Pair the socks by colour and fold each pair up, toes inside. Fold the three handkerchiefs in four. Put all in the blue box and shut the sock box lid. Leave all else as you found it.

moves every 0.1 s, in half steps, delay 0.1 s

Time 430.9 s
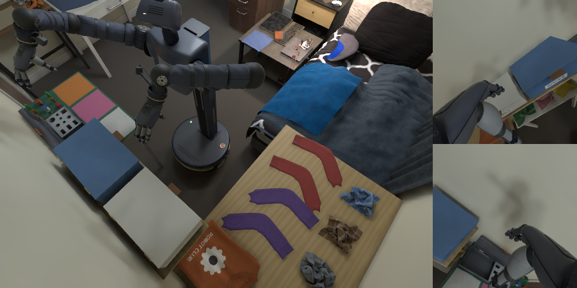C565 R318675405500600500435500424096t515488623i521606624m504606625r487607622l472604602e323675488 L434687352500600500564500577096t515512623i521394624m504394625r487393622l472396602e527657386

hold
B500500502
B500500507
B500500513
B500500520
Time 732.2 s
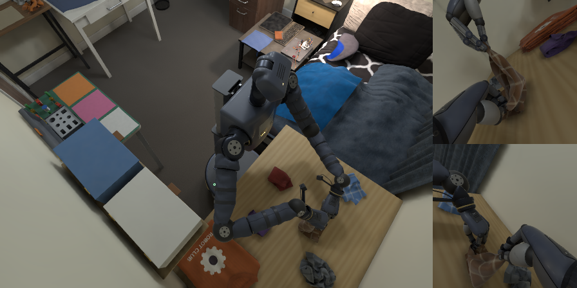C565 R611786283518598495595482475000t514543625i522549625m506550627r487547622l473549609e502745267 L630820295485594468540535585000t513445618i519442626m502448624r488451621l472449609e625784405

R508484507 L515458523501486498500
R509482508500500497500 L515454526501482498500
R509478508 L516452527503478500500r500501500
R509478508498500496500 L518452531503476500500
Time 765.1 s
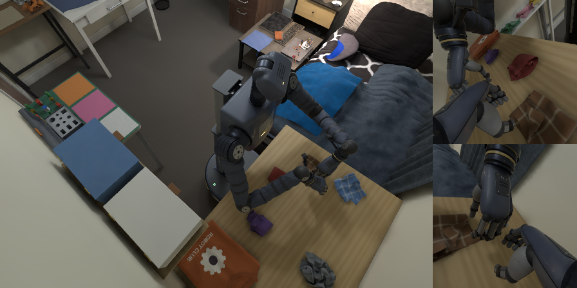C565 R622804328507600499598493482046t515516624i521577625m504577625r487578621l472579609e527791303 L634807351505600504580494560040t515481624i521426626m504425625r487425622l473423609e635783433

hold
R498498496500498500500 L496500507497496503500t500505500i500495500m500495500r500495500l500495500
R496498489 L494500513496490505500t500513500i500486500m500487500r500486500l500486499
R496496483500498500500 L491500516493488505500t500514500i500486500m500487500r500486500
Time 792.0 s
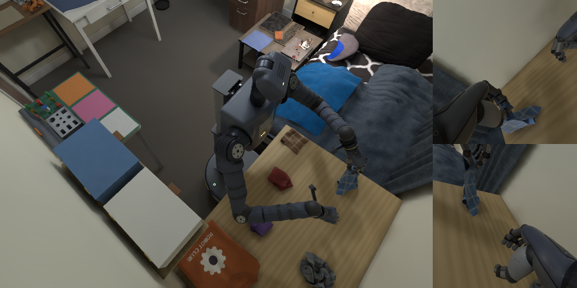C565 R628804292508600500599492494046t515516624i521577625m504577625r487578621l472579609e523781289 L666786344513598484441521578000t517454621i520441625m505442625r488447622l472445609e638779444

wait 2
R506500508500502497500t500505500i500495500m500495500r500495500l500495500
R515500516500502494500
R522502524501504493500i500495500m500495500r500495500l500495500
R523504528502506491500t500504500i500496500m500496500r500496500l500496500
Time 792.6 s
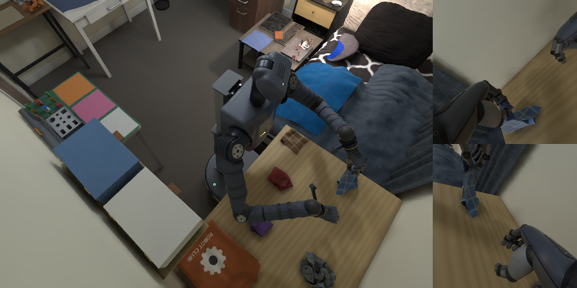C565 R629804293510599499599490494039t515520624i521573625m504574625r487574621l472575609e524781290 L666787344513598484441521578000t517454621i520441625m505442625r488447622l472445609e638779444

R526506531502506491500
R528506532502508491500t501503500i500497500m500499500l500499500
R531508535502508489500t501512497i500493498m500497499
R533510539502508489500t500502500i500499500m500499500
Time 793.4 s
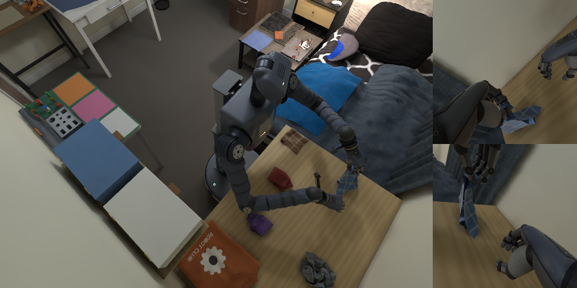C565 R644808309527596501595474481029t515525624i521569626m504569625r487570621l472572609e532791305 L666787344513598484441521578000t517454621i520441625m505442625r488447622l472445609e638779444

R536518541502510486500e515510526
R534520540502510486500e515510529
R534520540500510484500e515518544
R534522543500510482500 Le505494504
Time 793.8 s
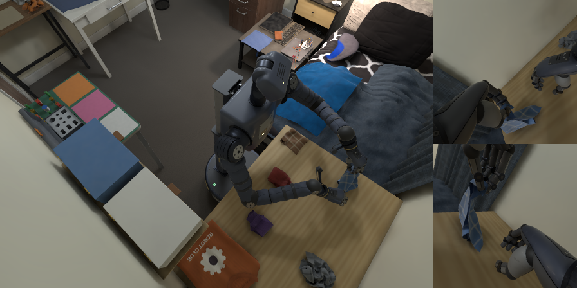C565 R652812317535593501590466474030t515525624i521569626m504569626r487570621l472572609e535793310 L666787344513598484441521578000t517454621i520441625m505442625r488447622l472445609e638779444

R533524541500510482500
R530526536499510483500
R525528529499508483500
R520530523499508486500e503512545
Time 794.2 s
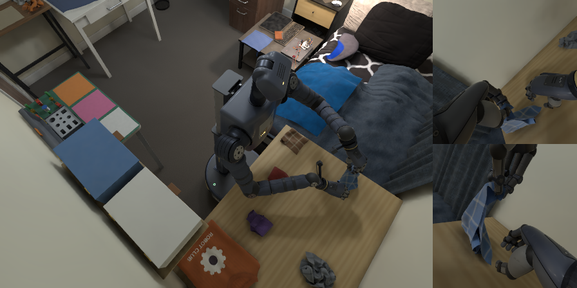C565 R660817326547588497583455468030t515524624i521569626m504569626r487570621l472572609e537797324 L666786344513598484441521578000t517454621i520441625m505442625r488447622l472445609e638778444

R515532516499504492500e504504520
R511530512e506500508
R506528505e506498505
R506524502e506496502
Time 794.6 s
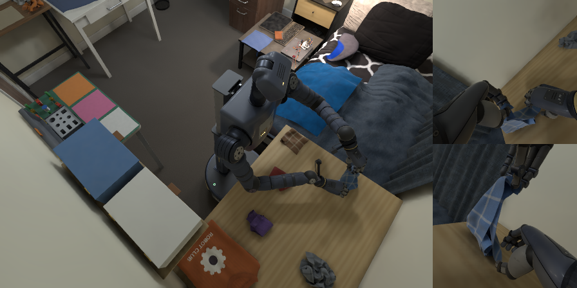C565 R664824330553585495579449465030t515524624i521569626m504569626r487570621l472572609e539798330 L666787344513598484441521578000t517454621i520441625m505442625r488447622l472445609e638778444

R513514498e514492493
R518504492t500501500i500499500m500499500r500497500l500497500e520488486
R520500489r500499500l500499500e521488484
R518500489e520488486
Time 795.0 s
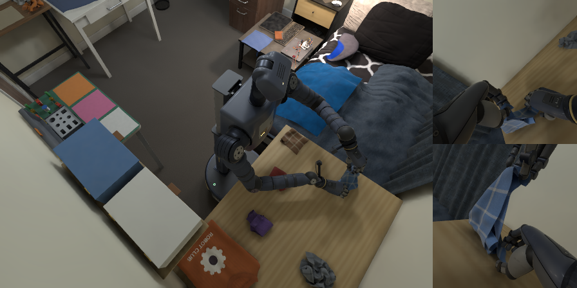C565 R667827329553585495579449465029t515525624i521569625m504569625r487569621l472570609e543796328 L666787344513598484441521578000t517454621i520441625m505442625r488447622l472445609e638778444

R511500494e512492492
Re503496497
hold
hold
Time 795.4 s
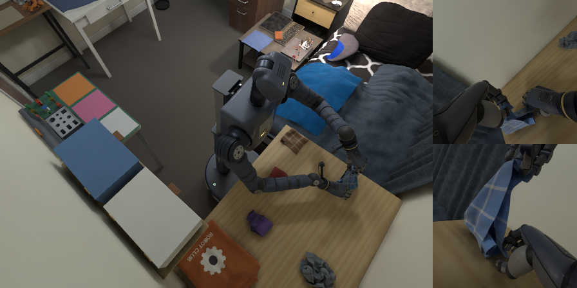C565 R669827328553585495579449465028t515525624i521568625m504568625r487569621l472571609e544795327 L666786344513598484441521578000t517454621i520441625m505442625r488447622l472445609e638778444

hold
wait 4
R503500497t500502500i500497500m500497500r500498500l500497500e502498494
R504502493t500504499m500498499r500493500l500494500e505494488
R504504493t501514496i500492498m500496498l500494500e505494488
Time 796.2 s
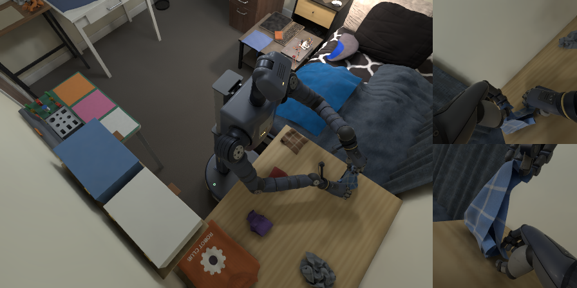C565 R669827327553585495579449465027t515526624i521568626m504568626r487569621l472570609e544795326 L666787344513598484441521578000t517454621i520441625m505442625r488447622l472445609e638778444

R504504493t500504500i500495500m500495500l501495500e504496495
R504502493i500496500m500497501r500497500e504498498
R504500495t499498502i500498501m500497501r500496500l500495500e504498498
R500502497t499501501i500496500m500495500r500496500l500495500e501500498
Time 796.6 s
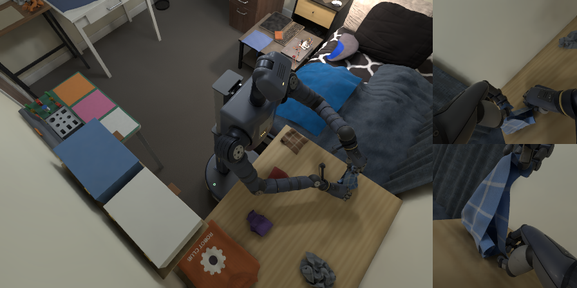C565 R670828325553585495579449465015t515532624i521561625m504563625r487561621l473563609e545794325 L666787344513598484441521578000t517454621i520441625m505442625r488447622l472445609e638778444

R496504499t500503500i500495500m500495500r500495500l500495500e496502499
Rt500505500i500495500m500495500r500495500l500494500e496502499
Rt500505500i500495500m500495500r500495500l500494500
Rt500504500i500495500m500495500r500495500l500494500
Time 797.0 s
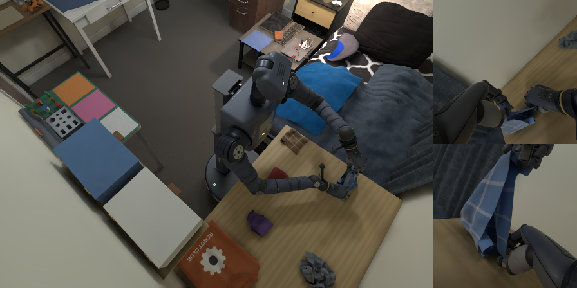C565 R670828325553585496579449465007t515535624i521556626m504557625r487556621l472557609e545794325 L666787344513598484441521578000t517454621i520441625m505442625r488447622l472445609e638779444

Rt500505500i500494500m500495500r500495500l500495500
Rt500505500i500494499m500495500r500495500
Rt500506500i500494498m500495500r500496500
Rt500507499i499496498m500497499
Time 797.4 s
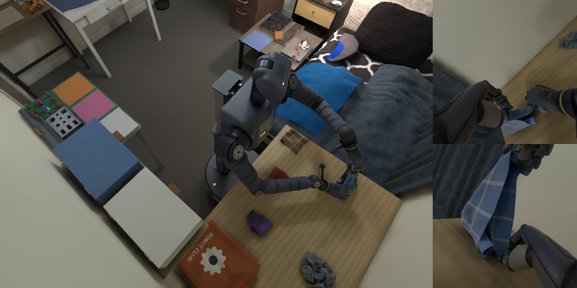C565 R670828325553585495579449465000t515538625i521552626m504551626r487550622l472550610e545794325 L666787344513598484441521578000t517454621i520441625m505442625r488447622l472445609e638779444

Rt502517494i498489496m500496498
R498500499t504529486i497482492m501493495
Rt505535481i497477489m501490494
R498502499m501491495
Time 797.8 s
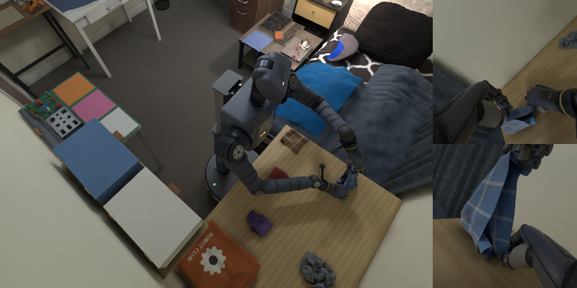C565 R669828325553585495579449465000t514543624i524550626m504549625r487547622l472549610e545794324 L666787344513598484441521578000t517454621i520441625m505442625r488447622l472445609e638779444

Ri495480490
Rt506531483
hold
hold
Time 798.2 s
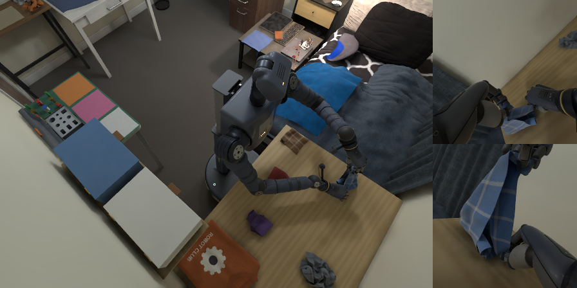C565 R669828325553585495579449465000t513544623i522549625m505550625r487547622l472549610e545794324 L666787344513598484441521578000t517454621i520441625m505442625r488447622l472445609e638779444

R494488498 L503494508500502500500
R488476495499498502500 L509490521498504499500
R484466494497498503500 L513486527
R481460494498496506500 L514484530498504499500
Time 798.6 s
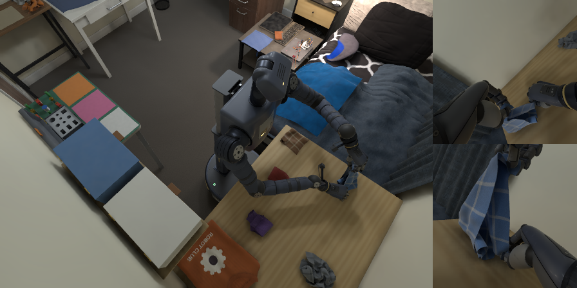C565 R667824324552585495579449466000t513544623i522549625m505550625r487547622l472549610e543794321 L668785348513598483443522579000t517454621i520441625m505442625r488447622l472445609e639777448

R481456497499496507500 L515482531497504497500
R482450500499496507500e496484459 L517482533497504497500
R482446506498496506500 L518480534497504497500i500519493
R484442510498496506500 L518476534497504497500
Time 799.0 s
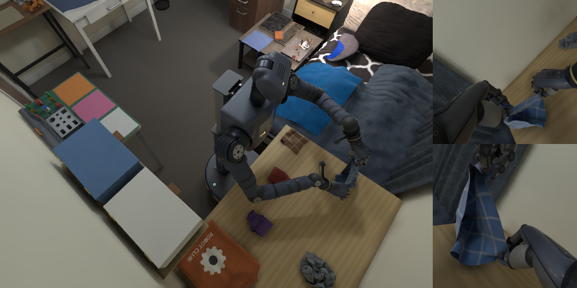C565 R663815324548587495582453469000t513544623i522550625m505550625r487547622l472549610e542792315 L671782354514597481445524580000t518454621i520440625m505442625r488447622l472445609e639775454

R485438514498496506500 L518474534497504497500
R485434514496496505500 L517474533496504499500m500509496r500501500l500501500
R485432514496496505500 L515474531496502499500t501477488
R485432514498496506500e518478479 L516470530495502496500
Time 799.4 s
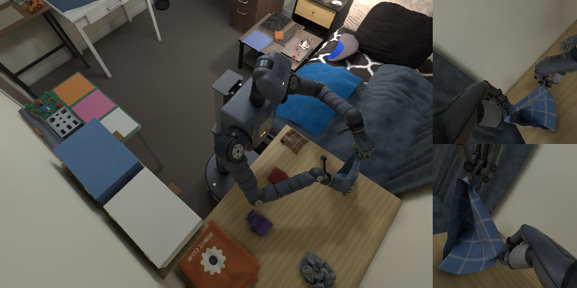C565 R659799327545589494585455473000t513545623i522550625m505550625r487547622l472549610e543788309 L675775362515596477448528581000t519454621i521441626m505444625r488447622l472446609e640769464

R484430513498498506500e521476481 L516470530495504496500
R483432514496498507500e523476485 L515472531497504497500i498520492
R486434517498496506500 L515472531497502497500
R486436517496496505500 L515472531495502496500m500507497r500501500l501501500
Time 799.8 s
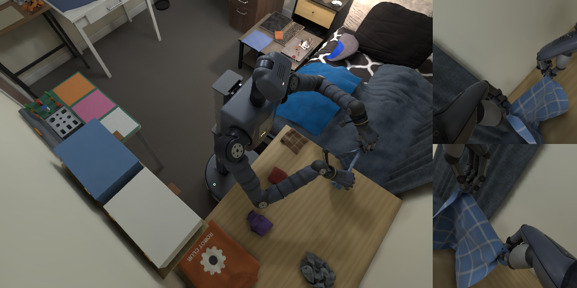C565 R656784331541591493588459476000t513545623i522550626m505550625r487547622l472549610e548783306 L678769368517595473451531581000t517451620i519439626m505445624r488448622l472446609e639765471

R488438516496500505500 L517476533497502497500
R492442519499500504500 L518476531497500497500
R496448520499500504500 L518478531497500497500i501522491
R497452519t506530484 L518482531497500497500m500507496
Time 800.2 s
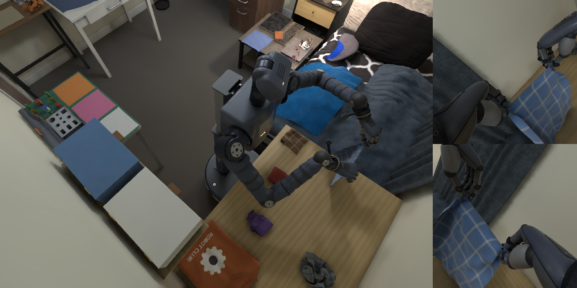C565 R654771336538592492589461477000t513545623i522551626m505551625r487547622l472549610e556778307 L681764374518594470453535581000t518451620i518439626m504446625r488449622l473447609e638760477

R499454520499500502500 L516484530t501480489
R500460518497500503500 L515486526500500497500
R501466514 L515488523
R499474510e520480501 L513490519498498499500i502523491
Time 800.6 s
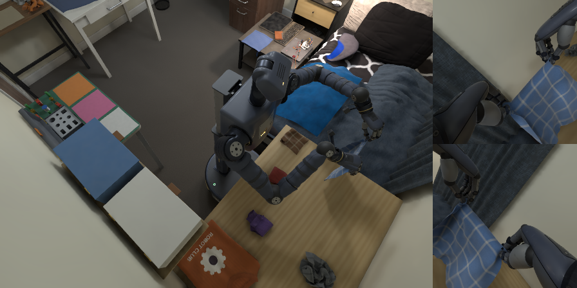C565 R654763341537593491590462478000t514546623i522551626m505551625r487547622l472549610e561775309 L683761378518593468454537581000t518450620i518439626m503446624r488449622l473447609e637757481

R499484502 L510494513
R498494496 L508500507501498498500
Lr500501500
Lt498480489l500501500
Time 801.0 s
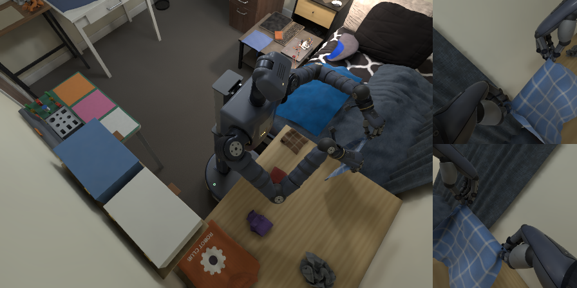C565 R654760342537593490590462478000t514546623i522551626m505551625r487547622l472549610e564772310 L684760380519593467454538580000t522449620i524439627m504449623r488449622l473447609e636756483

L505502504
hold
Lm501504499
hold
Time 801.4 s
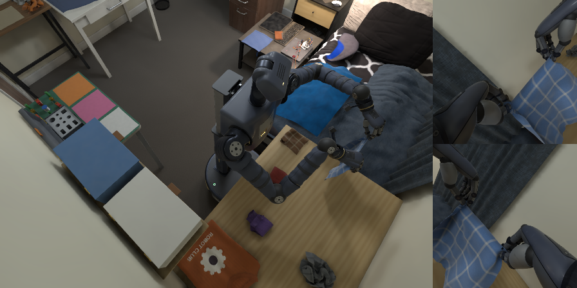C565 R654760342537593490590462478000t514546623i522551626m505551625r487547622l472549610e564772310 L684760380519593467454538580000t522449620i524438627m504449622r488450622l473448609e636756483

hold
Lm500504498
hold
Li496524491
hold
